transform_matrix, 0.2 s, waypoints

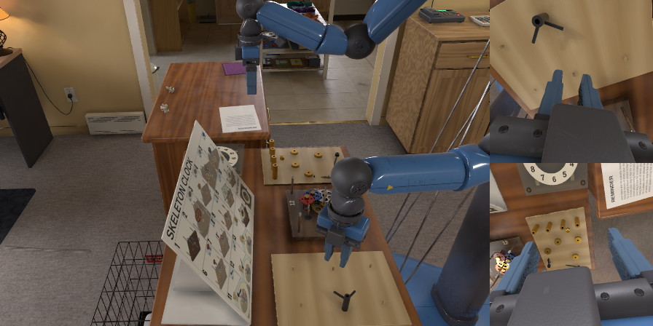R 614 -254 275, 0 0 -100, 0 -100 0, 94. L 445 272 89, 0 -1 -100, 83 -56 1, 24. Base. Camera 644 834 752, 0 -81 -58, -100 2 -2
right matrix: 1.000 0.000 0.000 0.614 0.000 -1.000 0.001 -0.254 0.000 -0.001 -1.000 0.275; gripper: 0.094
left matrix: 0.556 0.831 0.003 0.445 0.831 -0.556 -0.006 0.272 -0.004 0.006 -1.000 0.089; gripper: 0.024
base: 0.000 0.000 0.000

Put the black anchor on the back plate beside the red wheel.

right matrix: 1.000 0.000 0.000 0.614 0.000 -1.000 0.000 -0.253 0.000 0.000 -1.000 0.275
left matrix: 0.387 0.922 0.003 0.436 0.922 -0.387 0.003 0.346 0.004 0.002 -1.000 0.079; gripper: 0.027
